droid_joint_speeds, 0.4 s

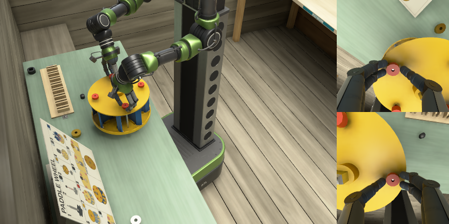R joints -23 -13 111 34 -79 118, 364 -39 191, 0 -1 -100, -11 -99 1, 29, tips 0 -24 145, 12 23 147, -12 21 146. L joints -1 -8 106 37 -86 110, 431 151 191, -2 1 -100, 30 -95 -1, 27, tips 0 24 145, 12 -20 146, -12 -21 146. Torso joints 816. Base. Camera 978 1082 1230, -45 -54 -71, -77 64 -1

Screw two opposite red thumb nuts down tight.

[-0.01, 0.31, -0.31, 0.06, -1.03, -1.24, 0.82, 0.000, 0.011, 0.000, 0.000, -0.013, 0.000, 0.000, -0.013, 0.002, -0.29, -0.18, 0.15, -1.02, 0.80, 1.90, 0.83, 0.000, -0.011, 0.003, 0.000, 0.009, 0.003, 0.000, 0.011, 0.003, 0.000, 0.000, 0.000, 0.000]
